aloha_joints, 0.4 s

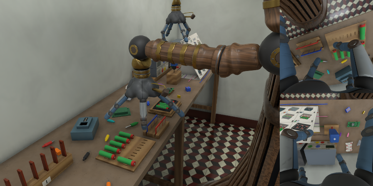R joints 91 63 -103 105 60 -85 -26, 517 -542 281, 0 0 -100, 71 71 0, 121, tips 0 -70 179, 146 0 158, 0 70 179, -146 0 158. L joints -3 -19 -6 112 -1 -93 -54, 389 175 93, 0 -1 -100, -45 89 -1, 69, tips 0 44 179, 146 0 158, 0 -44 179, -146 0 158. Torso joints 634. Base. Camera 34 820 513, 46 -80 -39, -88 -47 -5
[-0.057, -0.326, -0.101, 1.949, -0.024, -1.618, -0.950, 0.35, 0.000, 0.044, 0.179, 0.146, 0.000, 0.158, 0.000, -0.044, 0.179, -0.146, 0.000, 0.158, 1.585, 1.101, -1.805, 1.831, 1.053, -1.487, -0.459, 0.62, 0.000, -0.070, 0.179, 0.146, 0.000, 0.158, 0.000, 0.070, 0.179, -0.146, 0.000, 0.158, 0.634, 0.000, 0.000, 0.000]

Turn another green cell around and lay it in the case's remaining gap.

[0.142, -0.353, -0.032, 1.959, -0.008, -1.605, -0.511, 0.35, 0.000, 0.044, 0.179, 0.145, 0.000, 0.158, 0.000, -0.044, 0.179, -0.146, 0.000, 0.158, 1.585, 1.101, -1.805, 1.831, 1.053, -1.487, -0.459, 0.62, 0.000, -0.070, 0.179, 0.146, 0.000, 0.158, 0.000, 0.071, 0.179, -0.146, 0.000, 0.158, 0.634, 0.000, 0.000, 0.000]
